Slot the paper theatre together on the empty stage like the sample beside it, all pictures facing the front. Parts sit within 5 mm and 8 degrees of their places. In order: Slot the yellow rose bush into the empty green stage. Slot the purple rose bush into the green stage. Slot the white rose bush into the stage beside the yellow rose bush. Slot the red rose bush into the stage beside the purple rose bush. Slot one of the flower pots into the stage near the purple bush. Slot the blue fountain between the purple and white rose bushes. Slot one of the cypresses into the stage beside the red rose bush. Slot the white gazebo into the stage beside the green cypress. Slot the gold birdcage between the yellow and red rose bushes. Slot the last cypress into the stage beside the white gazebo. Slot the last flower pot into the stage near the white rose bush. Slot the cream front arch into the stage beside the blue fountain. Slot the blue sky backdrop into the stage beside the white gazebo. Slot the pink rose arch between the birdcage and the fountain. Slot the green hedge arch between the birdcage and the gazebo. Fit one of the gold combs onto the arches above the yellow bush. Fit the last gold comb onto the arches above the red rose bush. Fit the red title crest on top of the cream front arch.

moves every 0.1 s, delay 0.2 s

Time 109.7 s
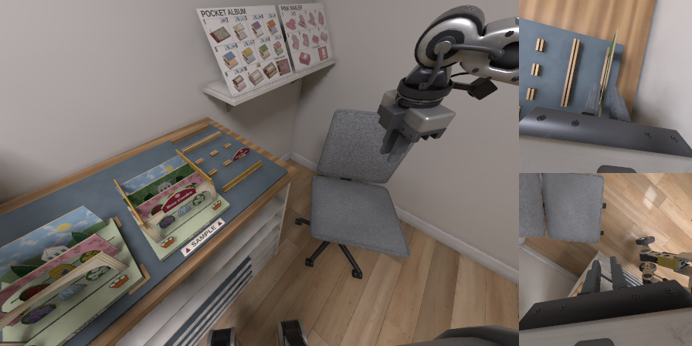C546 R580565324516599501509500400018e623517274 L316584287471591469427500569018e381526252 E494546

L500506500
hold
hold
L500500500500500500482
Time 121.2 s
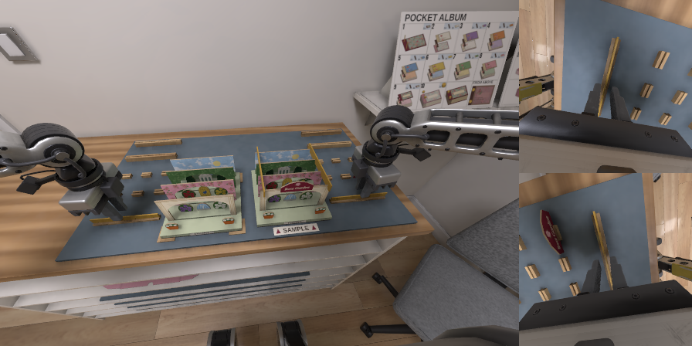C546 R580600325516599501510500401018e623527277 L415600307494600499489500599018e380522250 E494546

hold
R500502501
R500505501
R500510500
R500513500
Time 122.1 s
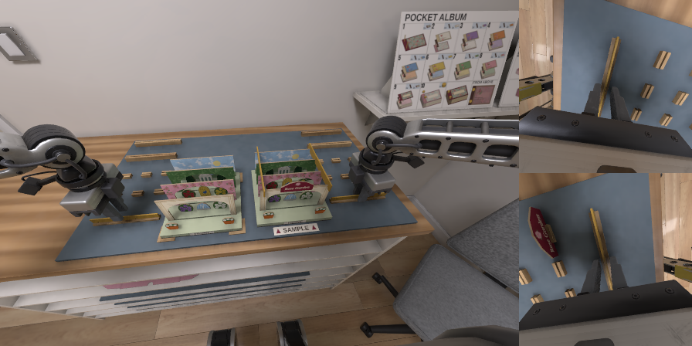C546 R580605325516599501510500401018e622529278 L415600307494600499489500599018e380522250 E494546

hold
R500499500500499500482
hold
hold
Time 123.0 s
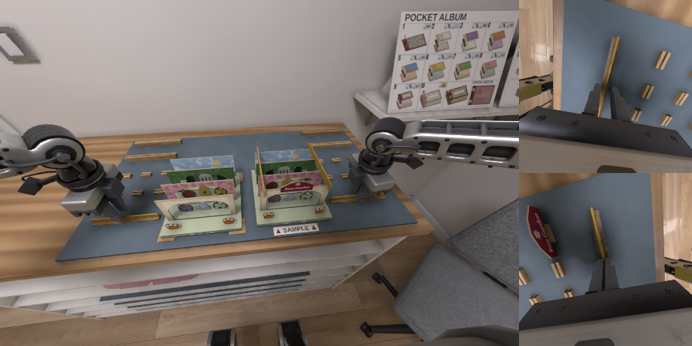C546 R580604325516599502511500401002e622529278 L415600307494600499489500599018e380522250 E494546

R498459500500491500500
R495451501500487500500
R492448501500484500500e500484497
R486451501500482500500e496482502
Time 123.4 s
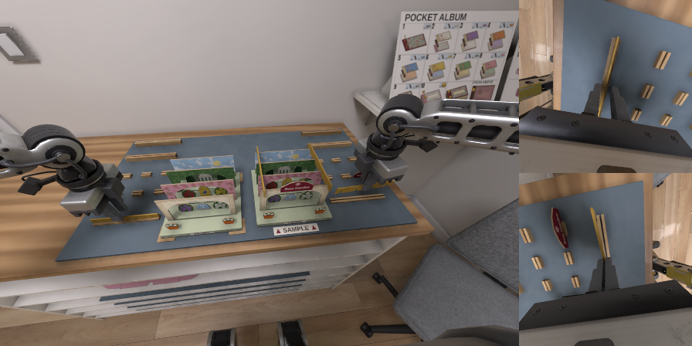C546 R579591325515599503520500402002e623526276 L415600307494600499489500599018e380522250 E494546

R479458501500481500500e491482508
R469472501499481500500
R462485501499481500500
R458494502500481500500
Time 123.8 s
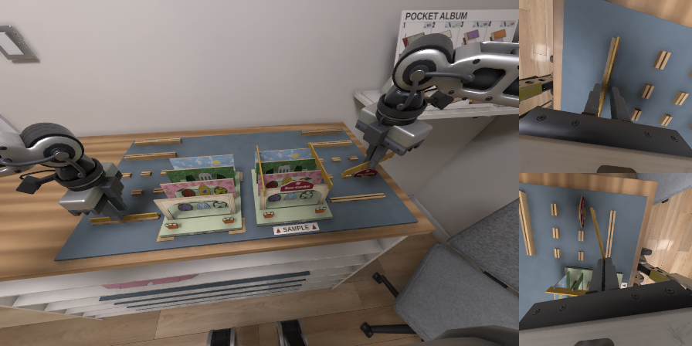C546 R570569325514599508549500413002e620516278 L415599307494600500489500599018e380522250 E494546

R458499501500482500500
R459501501500482500500
R459501501500481500500
R459500501500481501500
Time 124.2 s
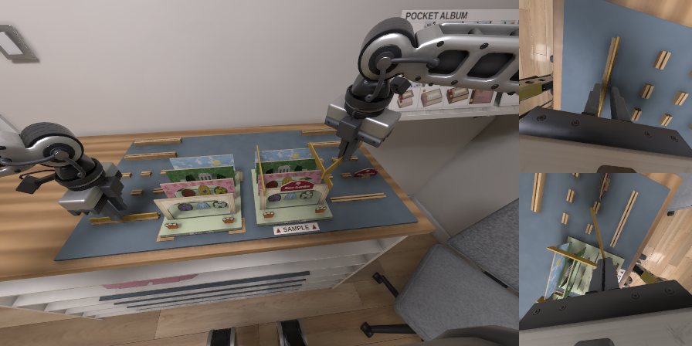C546 R554568326512599511569499427002e613513286 L415599307494600500489500599018e380522250 E494546

R459501501500482501500e473492518
R459501501500482500500e471493518
R458500502501481500500
R457501502500481501500 L500500500
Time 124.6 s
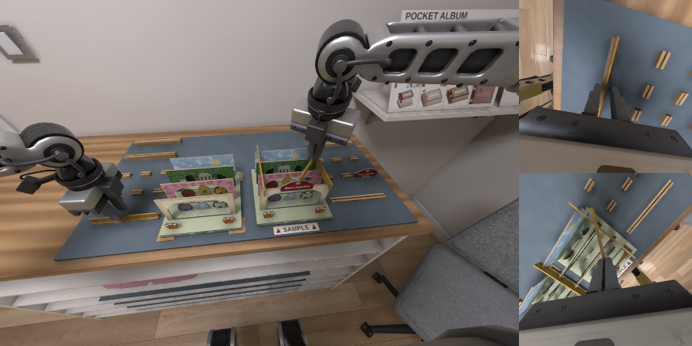C546 R536568326508599514586500450002e601511295 L415599307494600499489500599018e380522250 E494546

R456501501500481501500
R454502500500481500500
R452503501500482500500
R449504501500482500500
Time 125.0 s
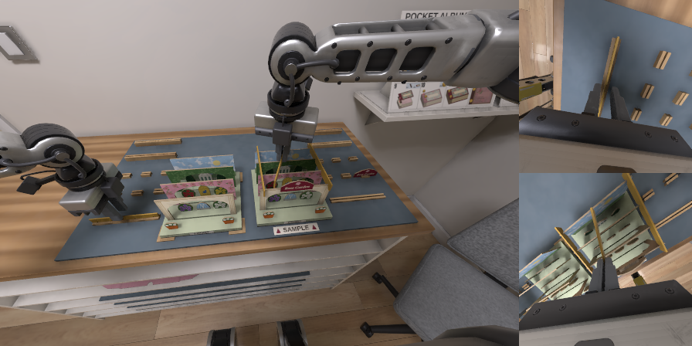C546 R517569327504599515597500476002e587511302 L415599307494600499489500599018e380522250 E494546

R447506501501483501500e454502508
R450511501501485501500
R459515501500489500500
R477517501500494500500
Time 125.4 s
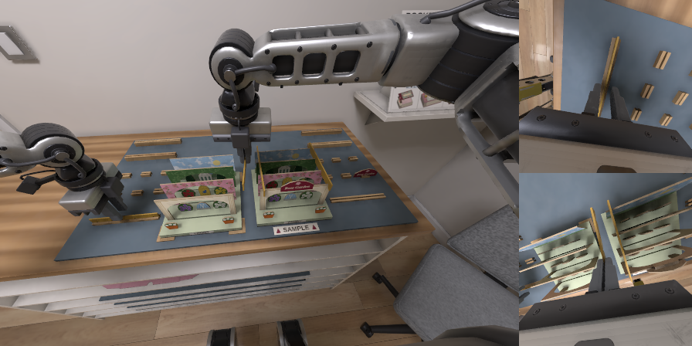C546 R495571327500599516600500502002e568512307 L415599307494600499489500599018e380522250 E494546

R493515500
R500509500
hold
hold
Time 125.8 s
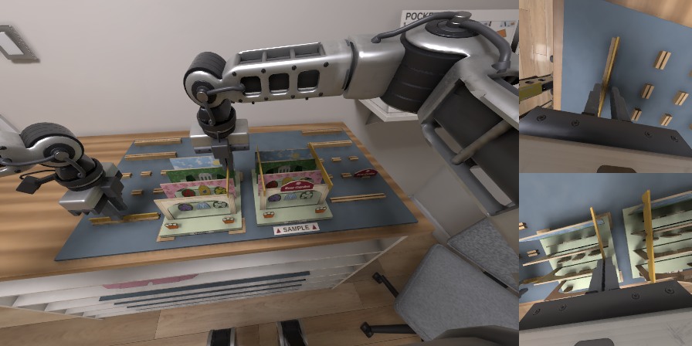C546 R486577327499599516599499511002e558516309 L415599307494600500489500599018e380522250 E494546

hold
R501500500 L500502500
R501500501 L500506500
R501501501 L500510500
R500502501 L500512501500500499500
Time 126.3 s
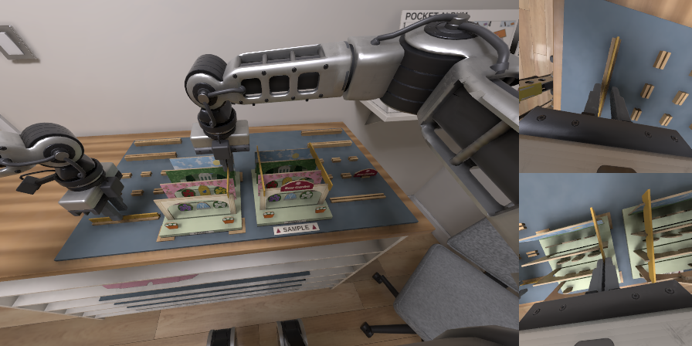C546 R486578328499599516599500510002e558516309 L415600307494600499489500599018e380523250 E494546

R500504500 L500510501
R500505500 L500507500500500500482
R500506500
R500507500
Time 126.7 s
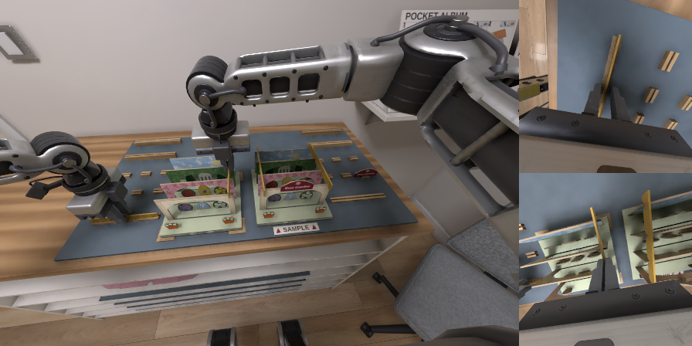C546 R486578328499599516599500510002e558517309 L415604307495600499489500599018e381524251 E494546

R500506500
R500506500
L500501500
hold
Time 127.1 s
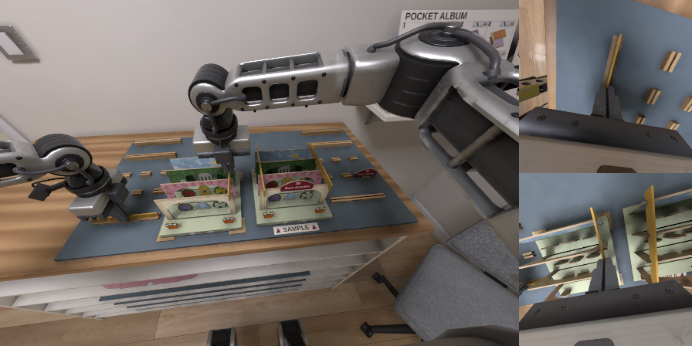C546 R486581328499599516599500510002e558518309 L415605307495600499489500599002e381524252 E494546

hold
R500503501500500500516
hold
hold
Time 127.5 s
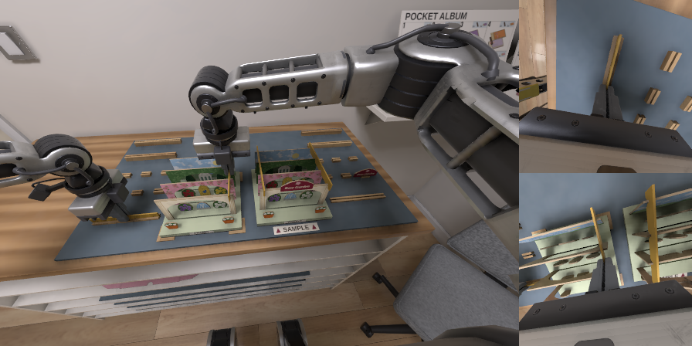C546 R486581328499599516599500510004e558518309 L415605307495600500489500599002e381524252 E494546

hold
R500498500 L500499500
R500493500500501500500 L500494500
R502486500500503500500 L500487500500499500500
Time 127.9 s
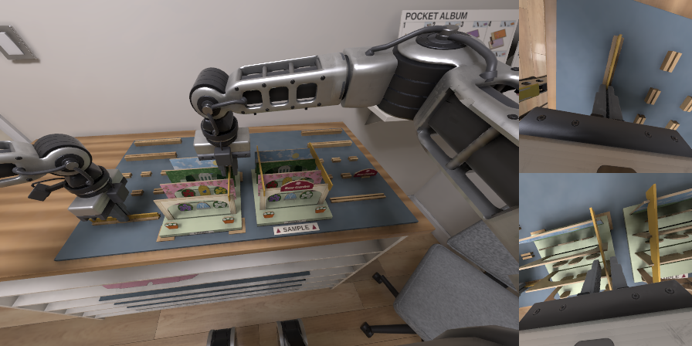C546 R486582328499599516599500510018e558518309 L415604307495600499489500599002e381524251 E494546

R509475502499506501500 L500479500500494500500
R519468504499510501500 L501474501500489500500
R535477507498514501500 L502472500500485500500
R547491509498516502503 L502473500500483500500
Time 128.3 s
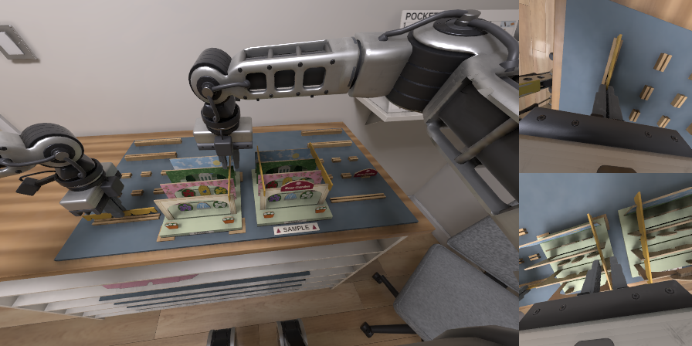C546 R489574328499599515600501504018e560515309 L415598307495600499483500599002e380523250 E494546

R552499510498518502500 L502476501500482500500
R551501510498518501500 L503478502500482500500
R548501509497518501500e538500489 L504479502500482500500
R545501509497519502500e534500488 L504480503499482500500
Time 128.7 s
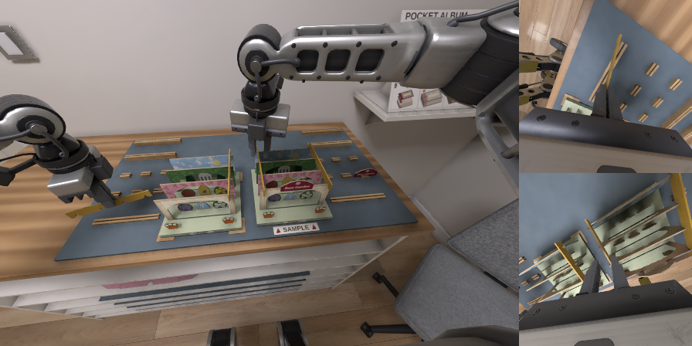C546 R509570332500599513598503479021e576513306 L416587308495600498459500591002e380520249 E494546

R544502509498519502500 L505481503499482500500
R543502508498518501503 L507483504500482500500e504489505
R542502508498518501500 L508484504500482500500
R541502508498519501500 L510485505500482500500
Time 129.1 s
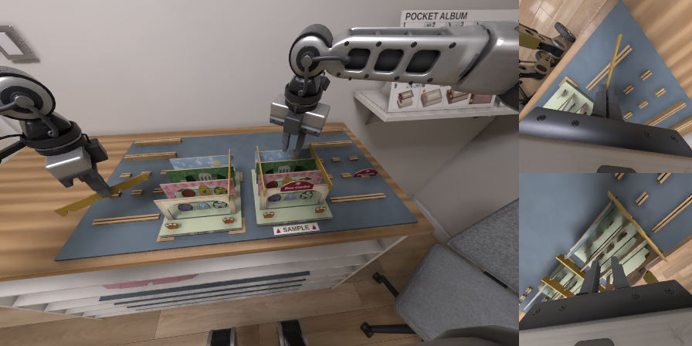C546 R531570336500600509586505450024e596514299 L419577309496600496433500574002e382516251 E494546

R541504508497519501500 L512488507500483500500
R541504509497518502500 L514490508500483500500
R542505509498518502500 L515494508500482500500
R542505508498518501503 L517497509500482500500
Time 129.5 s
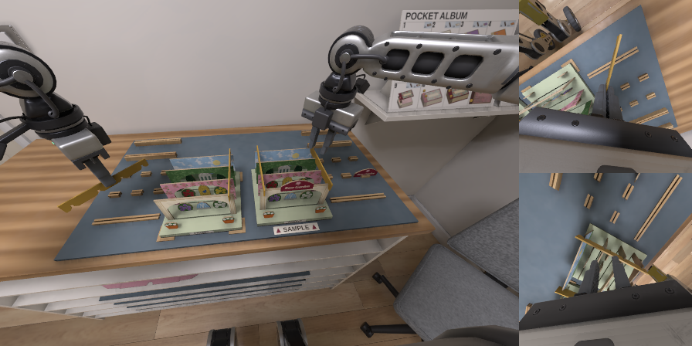C546 R547571339500600506571504430024e604516295 L423572311497600496418500557002e383513254 E494546

R543506508498518501500e517503485 L518499509500482500500
R544508509498519501500e516503485 L518500510500482500500
R546510510498519502500e515505485 L518500510500482500500
R548514510498518502500 L519500511500482500500
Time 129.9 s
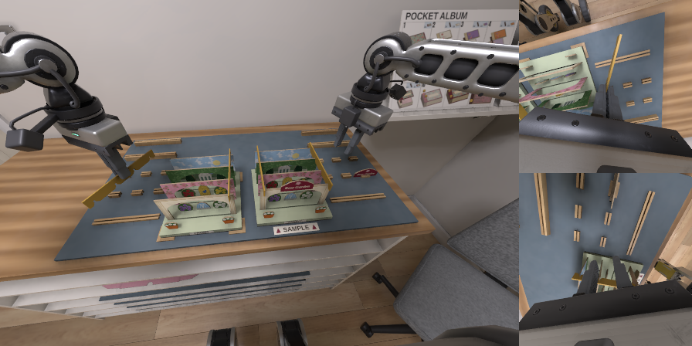C546 R568575344498600502546503411027e614519286 L431571316499600495404500529002e388510262 E494546

R548519510498517501500 L521500512500483500500
R545524509498516501500 L523501513501483500500
R536531507499513501500 L522507512501484500500
R525535505500510501500 L518512510500486500500
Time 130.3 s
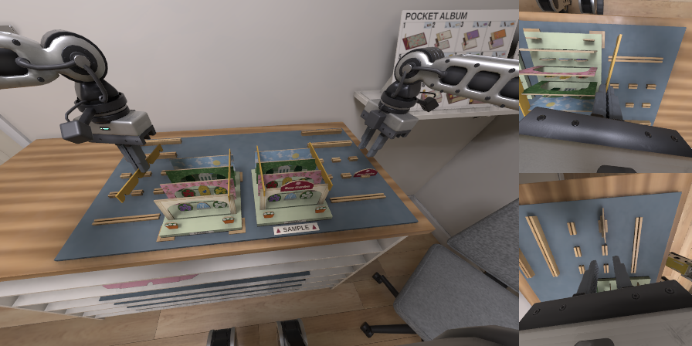C546 R588583348496600500521501402027e619523282 L441571321500600495400500503002e394508269 E494546

R512529503500506500500 L510515506500492499500
R503519501 L503513502e503501504
R499508500 L500508500500500500500e501499501
R499502500500500500500
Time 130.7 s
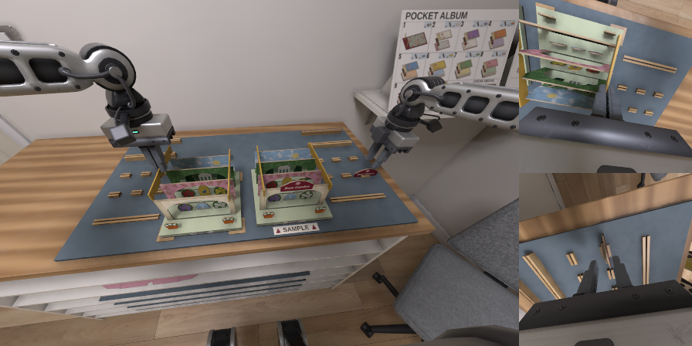C546 R595595349495600500511500401027e619528281 L446576324501600495401501489002e398509273 E494546

hold
R500500500
L500500499
R500504500 L500501499
R500508499 L500502499
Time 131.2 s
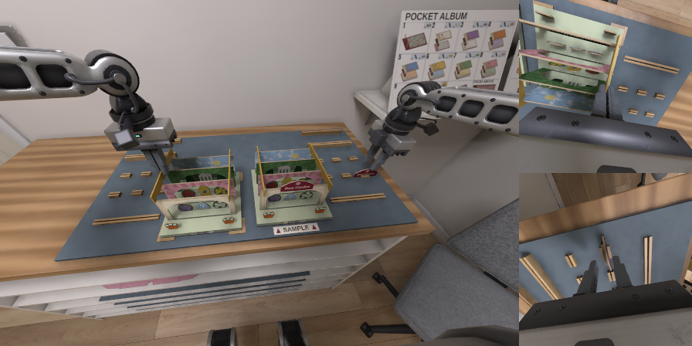C546 R595595349495600500511500401027e619528282 L446577324501600495401500489002e398509274 E494546

R499514499 L500504499
R499518500 L500506500
R500516500 L500507500
R500510500500500500473 L500507500
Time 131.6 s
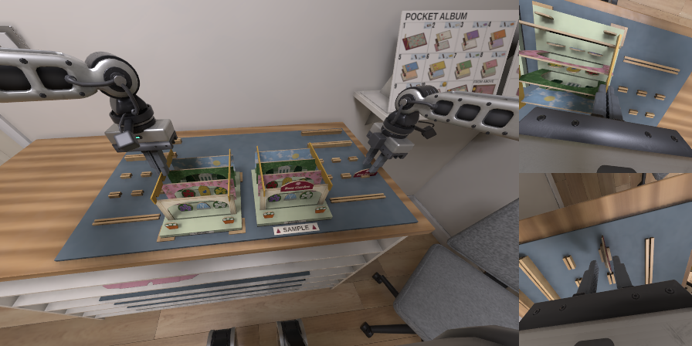C546 R595599349495600500511500401027e619529282 L446578323501600495401500490002e398509274 E494546

R500504500 L500506500
L499506500
hold
hold
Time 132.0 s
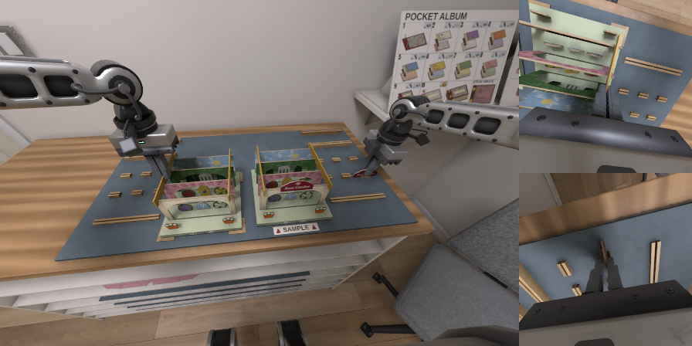C546 R595604349495600500511500401009e618531283 L446581323501600495401500490002e398510274 E494546

hold
hold
L500502500500500500516
hold
L500502500
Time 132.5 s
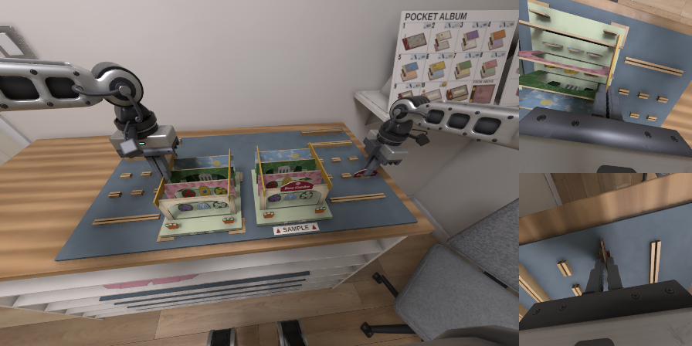C546 R595604349495600500511500401009e618531283 L446581323501600495401500490004e398510274 E494546

hold
R500498500 L500497500500501500500
R500492500 L500491500500503500500
R499479500 L499483500500507500500
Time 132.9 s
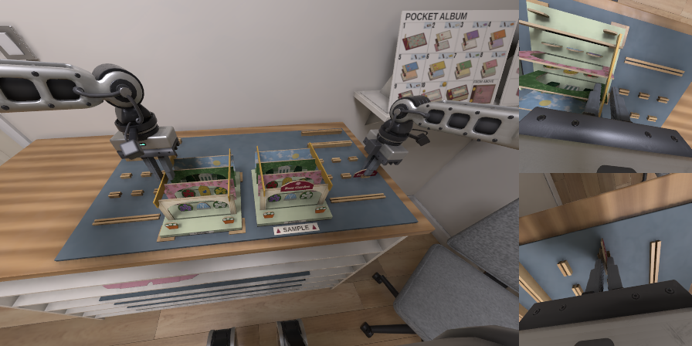C546 R595603349495600500511500401009e618531282 L446582323501600495401500490018e398511274 E494546

R496466499 L498476500501511500500
R488459496 L497471499501515500503
R477456492e500484499 L496471497500517500500
R468460489e498484501 L495473497500518499503
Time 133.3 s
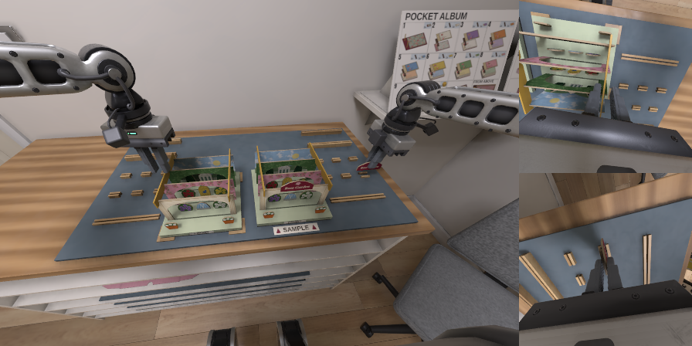C546 R593593348495600500511500401009e619528281 L445574323500600496400500502018e397509273 E494546

R460468487e495485504 L492476496500519499500
R455475486 L490479495501519500505
R452481484 L488482493501518500500
R451486484 L485486492500518500506
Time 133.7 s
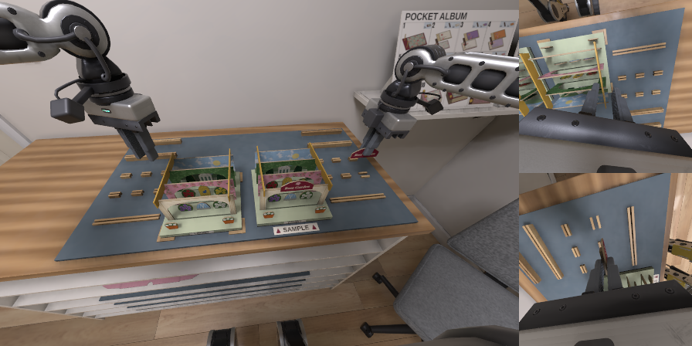C546 R579577344495600500511500401009e619522281 L442562322500600496405501530029e396505270 E494546

R450490484 L483492490500518500500
R449492484 L481496490500518500507
R448495483e479489517 L481499489501519499500
R448497483e476490518 L481500489501519499506
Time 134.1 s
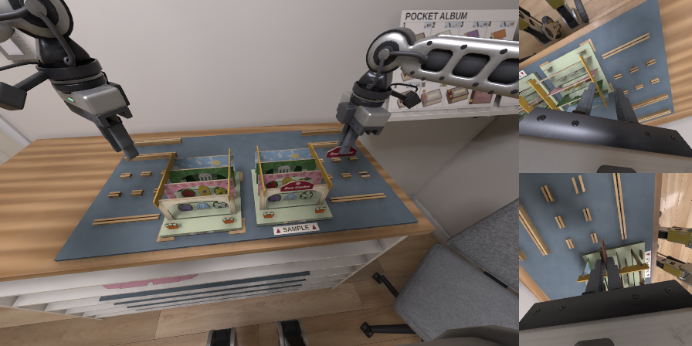C546 R557571337495600500511500401009e613518287 L436557318499600497416501555042e392506264 E494546

R449498483e473493519 L481500489500518500500e489504483
R449499483e471494519 L481500489500518500507
R449500483501500501500e466494519 L481501489500518500500
R448501483e463495518 L479501489500518500505
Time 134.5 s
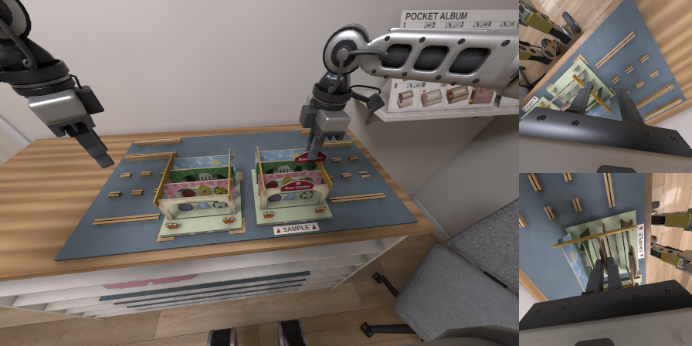C546 R535570329495600500511500401009e603514295 L427557313499600498435501576055e386508257 E494546

R448500483e461494516 L479501488501519500500
R449500483 L478502487501519499500
R449500483 L477503487500518499500
R449501483 L476505487500517500500
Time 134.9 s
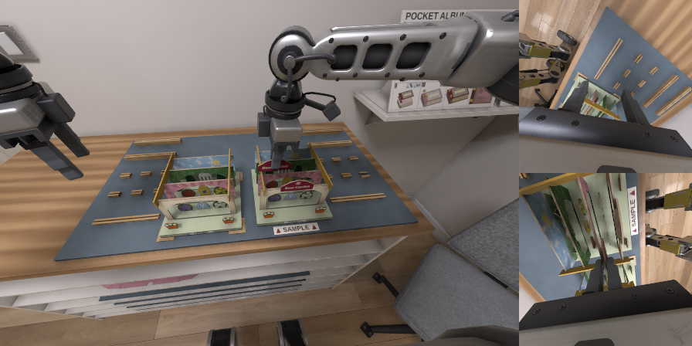C546 R509570321495600501511501401009e582511304 L417557307500600500462500592060e380514246 E494546

R449501483 L476507486500517500500
R449502483 L480509488500514500500
R449502483 L487510492500509500500
R452504485 L493508497500505500500
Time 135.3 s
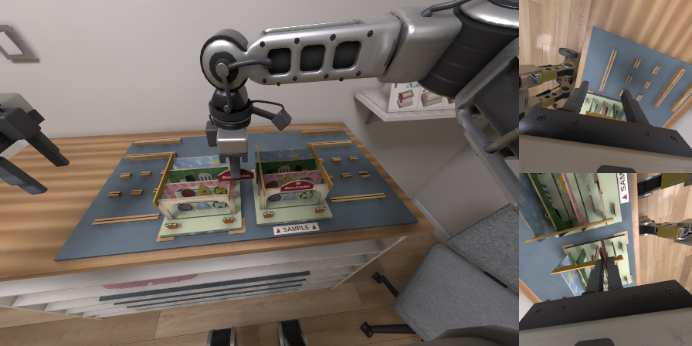C546 R490570314495600501511501401009e567510307 L408559302500600500483500599060e378518239 E494546

R456507486 L498504499
R469510490 L500501500
R486513496
R498511500
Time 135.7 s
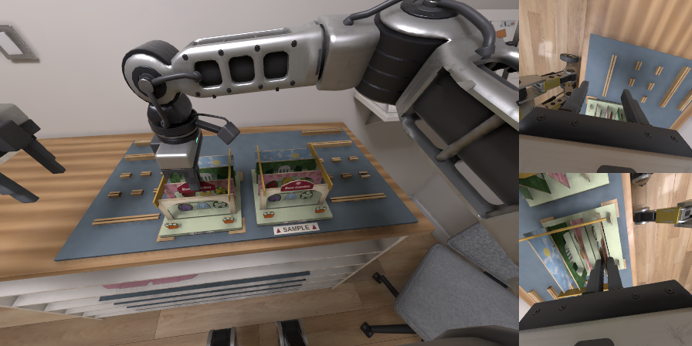C546 R469573308495600501511501401009e543512306 L405562301500600500490500599060e377521235 E494546

R501505501
hold
hold
R501501500
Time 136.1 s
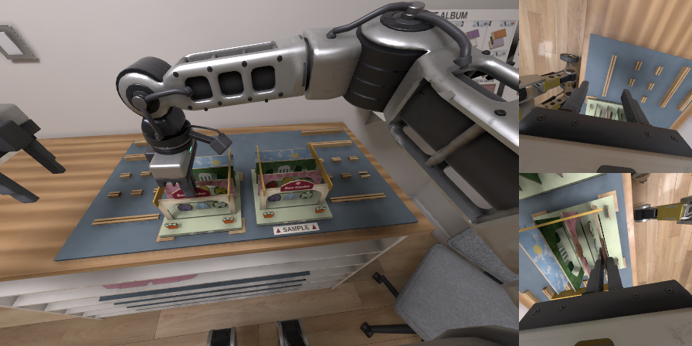C546 R468576307494600501511501401009e543514306 L405562301500600500489500599060e377521235 E494546

R501502500
R500503499
R500504499
R500505500
R500505501
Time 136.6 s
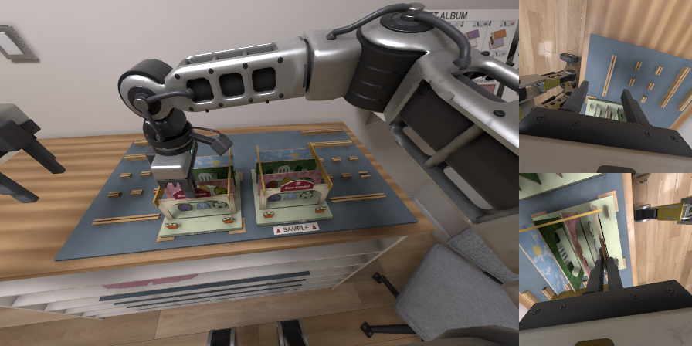C546 R468577307494600501511501401009e543514306 L405562301500600500489500599060e377521236 E494546

R500505500
R500506500
R500506500
R500505500 L500500500
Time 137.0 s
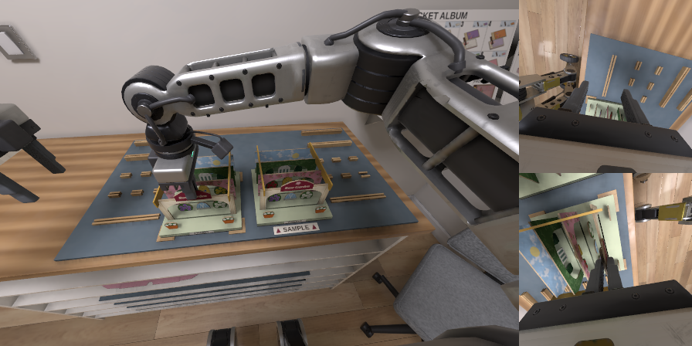C546 R468579307494600501511501401009e543515306 L405562301500600500489500599060e377521236 E494546

hold
hold
hold
R500503500500500500517
hold
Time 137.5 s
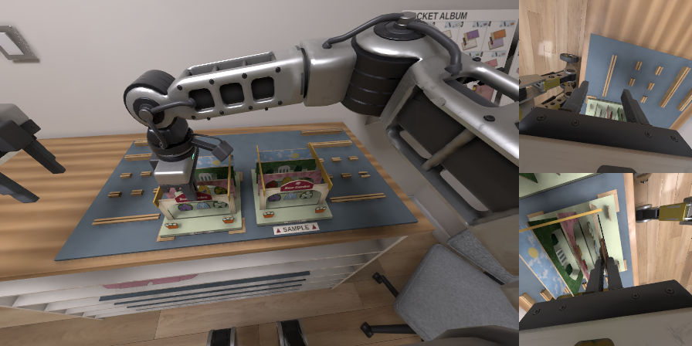C546 R468580308495600501511502401009e542516306 L405562301500600500489500599060e377521236 E494546

hold
hold
R500497500
R501492500e501492499
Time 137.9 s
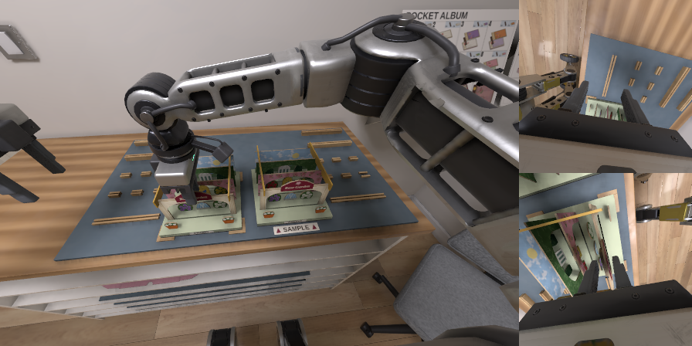C546 R468580307495600501511502401026e542516306 L405562301500600500489500599060e377521235 E494546

R506484500
R514475499
R524472500500500499513
R535474499
